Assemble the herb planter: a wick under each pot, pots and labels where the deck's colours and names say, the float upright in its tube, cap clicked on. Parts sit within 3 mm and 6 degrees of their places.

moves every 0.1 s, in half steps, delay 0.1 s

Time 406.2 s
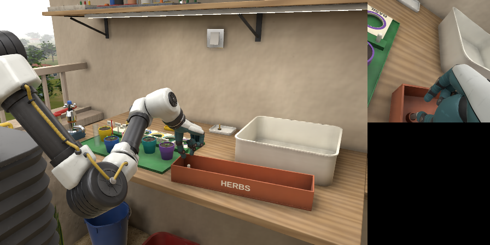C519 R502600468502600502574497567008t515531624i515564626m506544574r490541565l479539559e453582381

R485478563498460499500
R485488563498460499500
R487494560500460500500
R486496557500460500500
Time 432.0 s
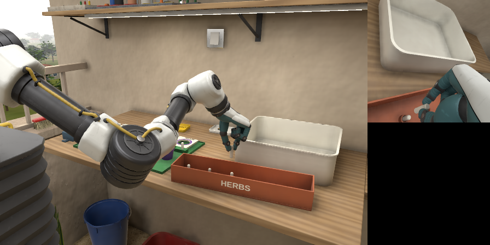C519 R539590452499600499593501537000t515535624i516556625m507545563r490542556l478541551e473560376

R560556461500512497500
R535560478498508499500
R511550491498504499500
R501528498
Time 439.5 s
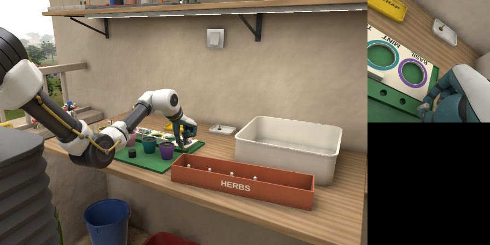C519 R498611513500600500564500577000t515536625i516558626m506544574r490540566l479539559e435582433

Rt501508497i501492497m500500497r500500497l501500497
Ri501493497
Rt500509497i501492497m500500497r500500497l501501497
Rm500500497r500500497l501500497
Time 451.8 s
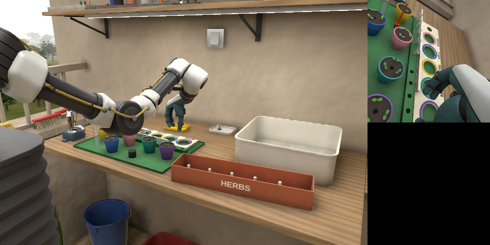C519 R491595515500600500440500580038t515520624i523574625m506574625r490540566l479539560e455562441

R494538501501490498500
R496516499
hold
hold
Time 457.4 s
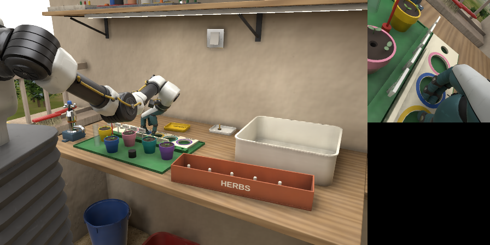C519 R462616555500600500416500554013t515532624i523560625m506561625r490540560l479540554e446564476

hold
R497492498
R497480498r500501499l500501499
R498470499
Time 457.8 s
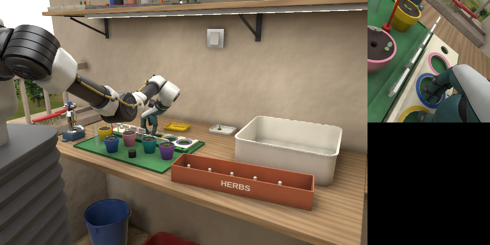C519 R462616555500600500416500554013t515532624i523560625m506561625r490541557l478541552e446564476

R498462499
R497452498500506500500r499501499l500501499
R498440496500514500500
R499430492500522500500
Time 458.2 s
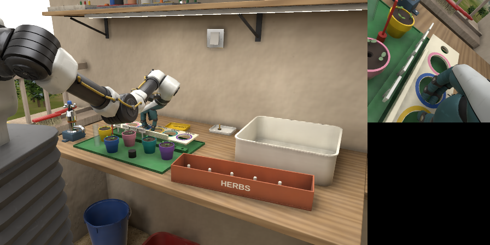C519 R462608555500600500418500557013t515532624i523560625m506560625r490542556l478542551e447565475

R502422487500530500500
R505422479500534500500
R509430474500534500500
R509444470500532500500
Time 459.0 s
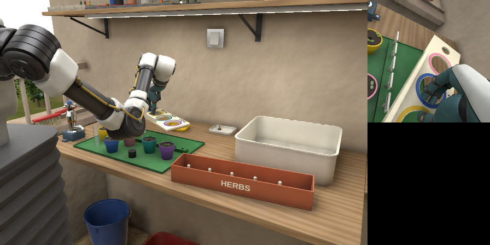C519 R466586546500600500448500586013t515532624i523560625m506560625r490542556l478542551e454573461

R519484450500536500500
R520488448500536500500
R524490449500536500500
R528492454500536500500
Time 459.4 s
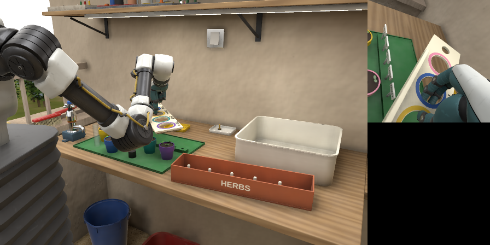C519 R470584536500600500471500596013t515532624i523560625m506560625r490542556l478542551e460576449

R532492462500534500500
R538492468500532500500
R541490473498532499500
R548490478498534499500
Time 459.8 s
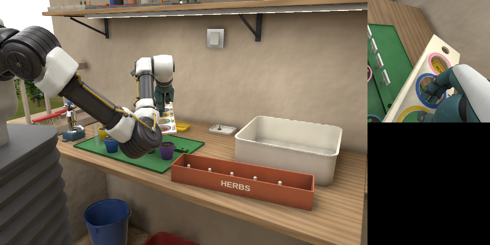C519 R478583528500600501495499600013t515532624i523560625m506560625r490542556l478542551e468575437

R555490485500536500500
R564492489500538500500
R571492494500538500500
R573490498498536499500
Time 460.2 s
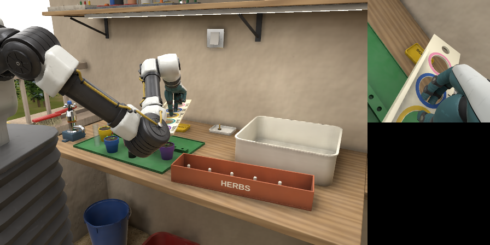C519 R490582526500600500520500598013t515532624i523560625m506560625r490542556l478542551e473571432

R567490499500530500500
R554492500500522500500
R541492497501514498500
R524492497500508497500
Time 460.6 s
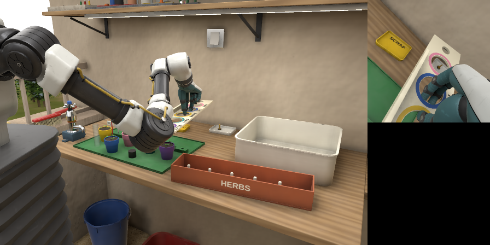C519 R503582526499600500539500592013t515532624i523560625m506560625r490542556l478542551e476568432

hold
R500494500
R497494500500500500500
hold
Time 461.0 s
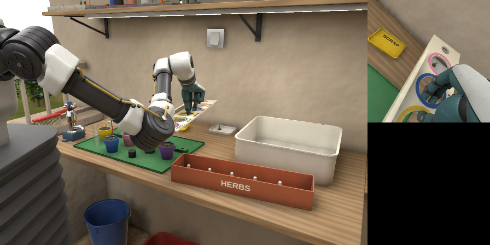C519 R506581526500600500541500591013t515532624i523560625m506560625r490542556l478542551e476567433

R497496498
hold
B496501497
B484505487
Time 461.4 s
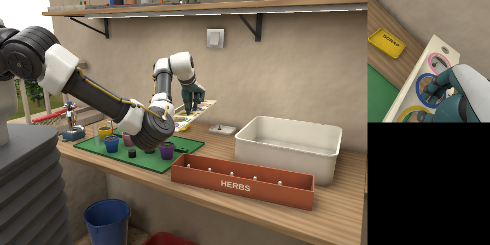C519 R506581525500600500541500591013t515532624i523560625m506560625r490542556l478542551e476567433

B469511475
B458516466
B453517462
B457515465
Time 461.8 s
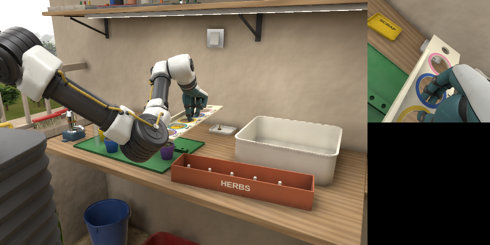C519 R506581501500600500548500588013t515532624i523560625m506560625r490542556l478542551e472566414

B467512473
B483506486
hold
hold
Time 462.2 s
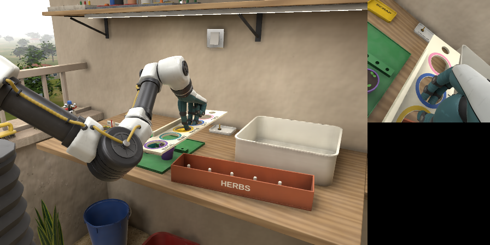C519 R504580479500600501554499584013t515532624i523560625m506560625r490542556l478542551e462567394

hold
hold
hold
hold
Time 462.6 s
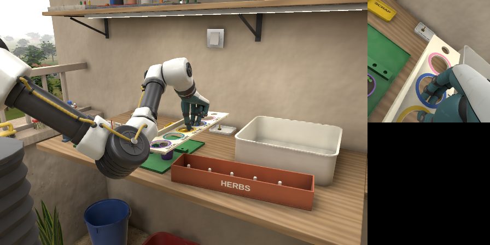C519 R506582483500600500554500584013t515532624i523560625m506560625r490542556l478542551e463567395

hold
hold
hold
hold
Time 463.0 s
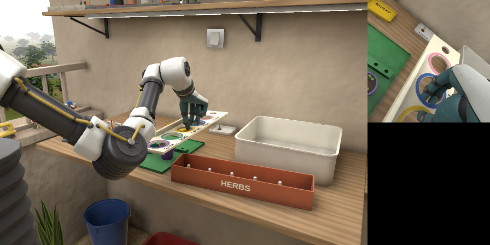C519 R505581482500600500554500584013t515532624i523560625m506560625r490542556l478542551e463567394

R507494490500506500500
R518492478500512500500i499490497m500494498r500501499
R528492468500518500500
R534492466502524501500
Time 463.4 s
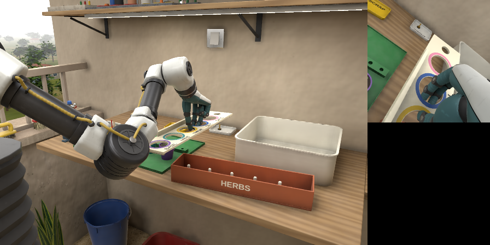C519 R508581479500600500558500581013t516532624i524560626m506561625r490543556l478542551e464566393

R538490464503530500500
R541490460503536500500
R540490462502538501500
R538492461500540500500
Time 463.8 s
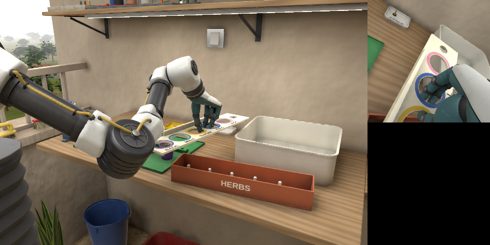C519 R516580472500600501575499567013t515532624i524560626m506561625r490543556l478542551e468561385

R536492464500538500500
R534492466500538500500
R534492466502540501500
R533492467503540500500
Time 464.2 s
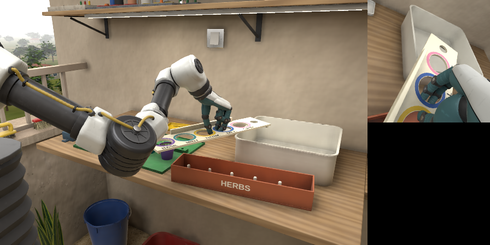C519 R524580465499600502590500544013t515532624i524560626m506561625r490543556l478542551e469558383

R533492467501538498500
R530492468500538500500
R530494468502538501500
R532496469502538501500
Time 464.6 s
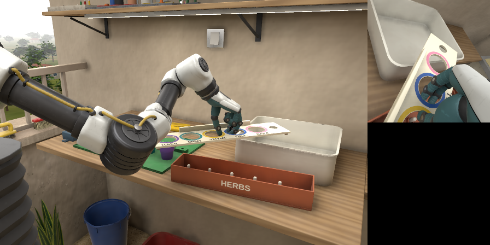C519 R532579458500600503598500518013t515532624i524560626m506561625r490543556l478542551e470558384

R532500469500536500500
R527502473500532500500
R524506473500528500500
R522510476502526501500
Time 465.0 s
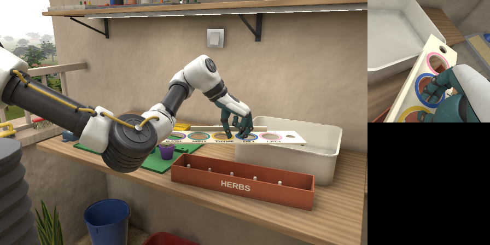C519 R538580452500600504600500493013t515532624i524560626m506561625r490543556l478542551e469558388

R520516480502526501500
R516522482501526498500
R514530483501524498500
R510540485500524500500t503517495i498489496m500493497
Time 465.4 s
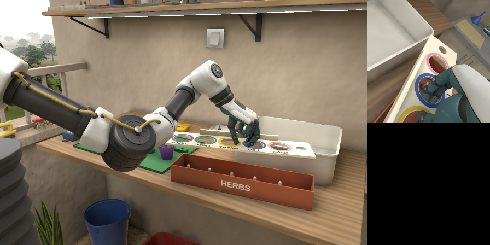C519 R543585448501600505597501475013t515532624i524560626m506561625r490543556l478542551e468560391

R507548490500524500500
R502550494500520500500
R500540497
R498528499501504498500
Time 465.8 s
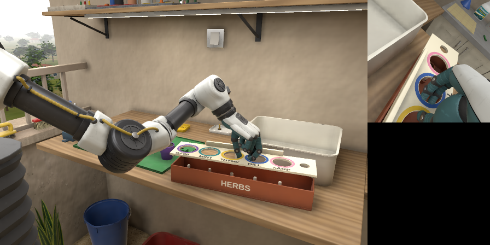C519 R545595447501600505592501461013t516532625i524560626m506561625r490543556l478542551e465564396

R496512499
hold
hold
hold
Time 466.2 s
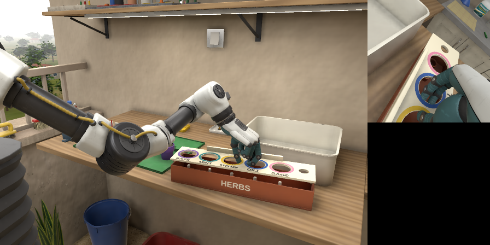C519 R544599447501600506592501461013t516532625i524560626m506560625r490543556l478542551e464566397

R498494499
R498498499
R498506499
R498512499
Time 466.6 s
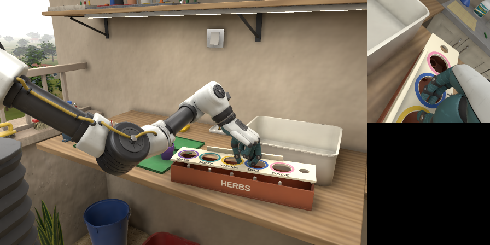C519 R545599447501600506592501461013t516532625i524560625m506560625r490543556l478542551e464566397

R497514498
R496514499
R496514499
R497510500
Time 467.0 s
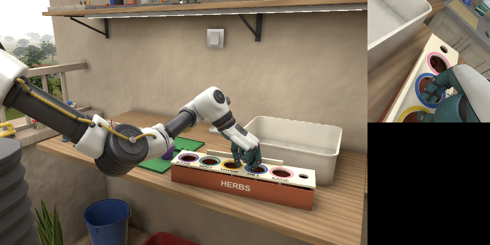C519 R545603447502600506592501461013t516532625i524560625m506560625r490543556l478542551e463567397

hold
R496508499500500503500
hold
hold
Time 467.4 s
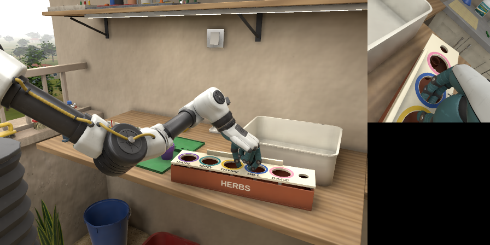C519 R545603447502600506592501461013t516532625i524559625m506560625r490543556l478542551e463567398

R496504499
R496502499
R496502499
Rm500495498
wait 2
R494502498499502502500
R494502498499504502500
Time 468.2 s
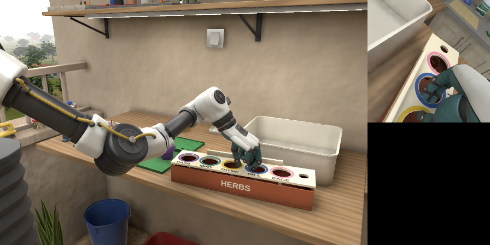C519 R545603447501600506592501461013t516532625i524559625m507560625r490543556l478542551e463567397

R494506498499504502500
R494510498
R494514498
R496494499
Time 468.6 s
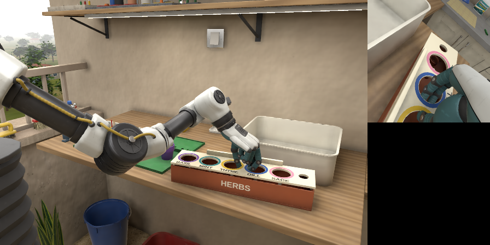C519 R545603447501600506591501459013t516532625i524559625m507560625r490543556l478542551e463567398

Rt504517494
R497496500500500500500
hold
hold
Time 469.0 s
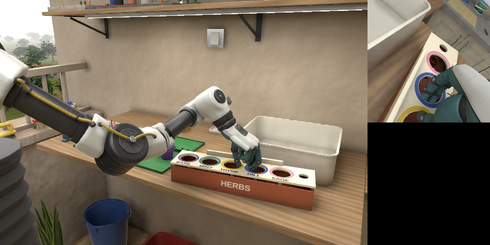C519 R545603447501600505591501459013t516532624i524560625m507561625r490543556l478542551e463567398

hold
R497494498500502500500
R497492498
hold
hold
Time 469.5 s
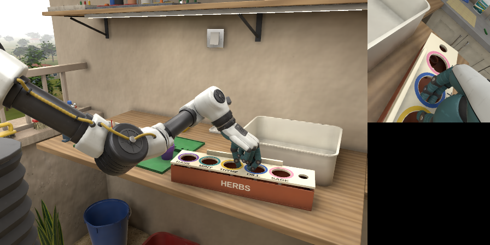C519 R544602446501600505591501458013t516532624i524560625m507561625r490543556l478542551e463567398

R497492498
hold
R496494499501498498500
R496496499
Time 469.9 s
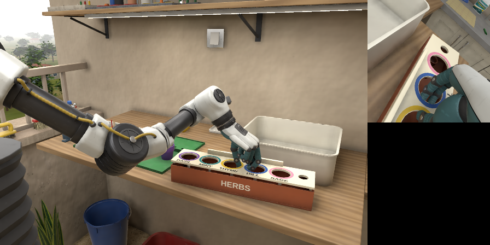C519 R544602446501600505591501458013t517532624i524560625m507560625r490543556l478542551e463566398

R497500498
R497504498
R497506498
R496506499
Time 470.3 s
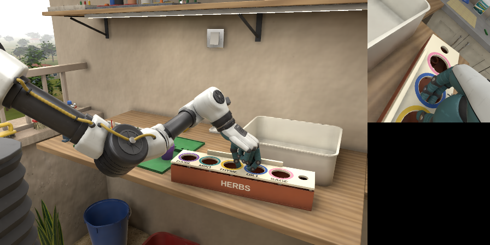C519 R544603446501600506591501459013t517532624i524560625m507560625r490543556l478542551e463567397

hold
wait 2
R498498499t501509497i498494498m499497499
Rt500501500i500500501m500499500
Rt500498500i500502500m500502500
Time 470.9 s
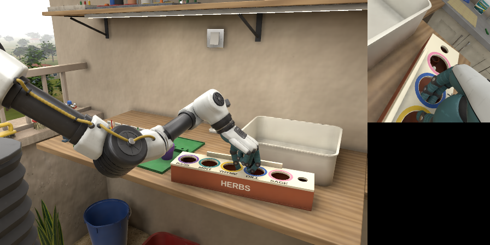C519 R544604446502600506591501459015t516531624i524560626m507561625r490543556l478542551e462567397

Rt500496500i501504500m501505500
Rt500490500i500511500m500511500r500499502l500499501
Ri500511499r500498506l501498505
Rt499495500r500499504l500499503
Ri499502500r500497504l501498505
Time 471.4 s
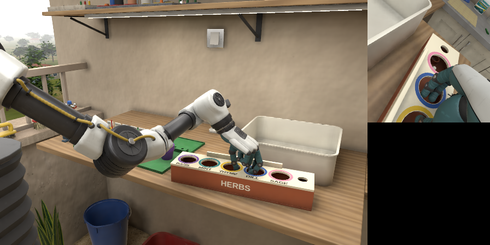C519 R544605446501600506591501459032t516522625i524570626m507570625r490542558l478541552e462567397

Rr500499505l500500503
hold
Rl500500502
R498496499r500500502
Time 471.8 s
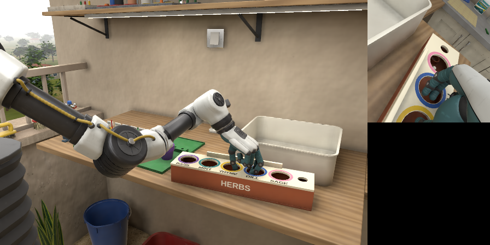C519 R544604446501600506591501459036t515521625i524572626m507572625r490540564l478540557e462567397

hold
Rr500500501l501500501
hold
hold
Rl500499501
hold
R498494499
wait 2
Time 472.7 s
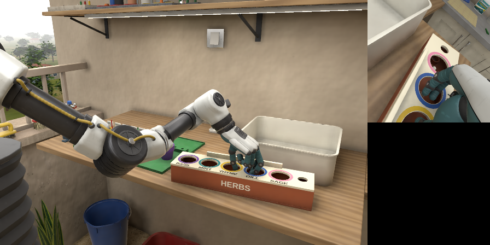C519 R544604446501600506591501459036t515521625i523572626m507572625r490540566l478539560e462567397

hold
R497476500
R494456501
R478448506501492498500
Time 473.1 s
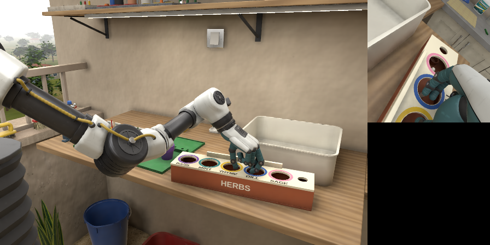C519 R545602446502600506591501459036t515521625i523572626m507572625r490540566l478539560e462567397

R455458515500484500500
R430468526498474499500
R411478535498468499500
R407488537497462500500
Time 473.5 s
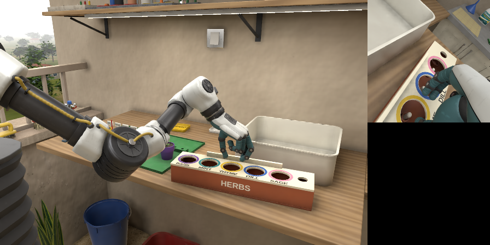C519 R535594450502600506596500471036t515521625i523572626m507572625r490540566l478539560e463567392

R412494538497460500500t500495500i500506500m499506501
R418498535497460500500t500484500i500517500m499517501
R423500536499460502500m500516500
R429498538500460500500
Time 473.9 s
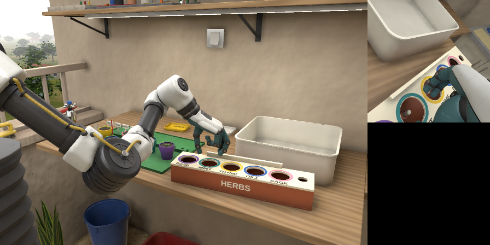C519 R517594457501600504600499498056t515512625i524583626m506583626r490540566l478539560e460571386

R432498540500460500500
R436498545498460499500
R439498547497462500500
R442498554497460500500
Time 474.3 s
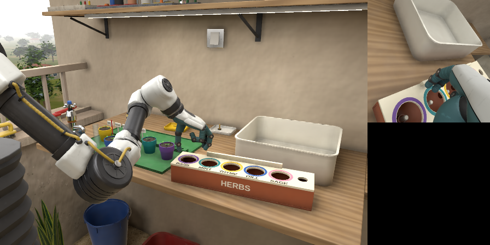C519 R504594466500600503597499526069t515505625i523588626m507589625r490540566l478539560e455576386

R445498559498460499500
R449498567498460499500
R453498572498460499500
R457500580498460499500
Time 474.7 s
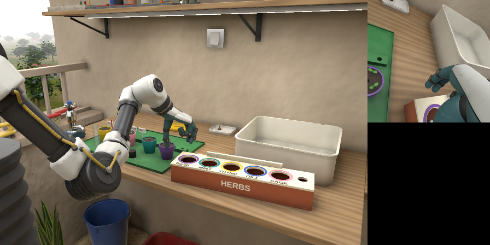C519 R494594478500600501586499552069t515505625i523588626m507589625r490540566l478539560e446582396

R461502585498462499500
R461508585500466500500
R466512574500474500500
R476516551500482500500
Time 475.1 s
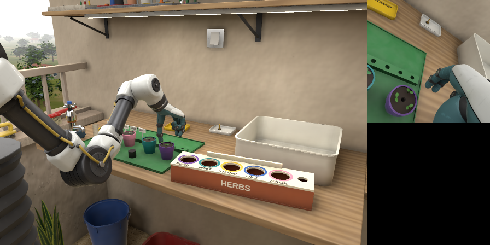C519 R486596495500600500570500572069t515505625i523588626m507589625r490540566l478539560e437584412

R485516528500490500500
R493512510500494500500
hold
hold
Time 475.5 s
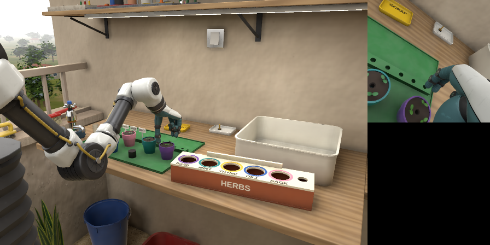C519 R484599501500600500564501577069t515505625i523588626m507589625r490540566l478539560e433584418

hold
hold
R497512498
R495528497501500498500
R495534497
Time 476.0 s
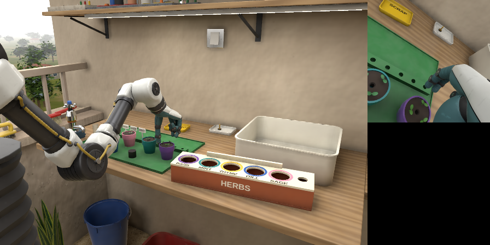C519 R484600501500600500564500577069t515505625i523588626m507589625r490540566l478539560e433584418

R497526498t500505500i500497500m500495500
R498514499
R497506498t500505500i500497500m500495500
Rt500504500i500497500m500495500
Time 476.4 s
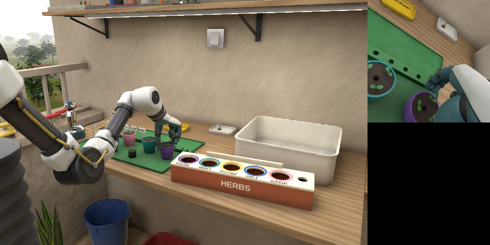C519 R484606500500600500564500577062t515508625i523586626m507586625r490540566l478539560e431586416

Rt500504500i500497500m500495500
Rt499504500i500497500m500495500
Rt499499500i500496500m500499500
Ri500496500
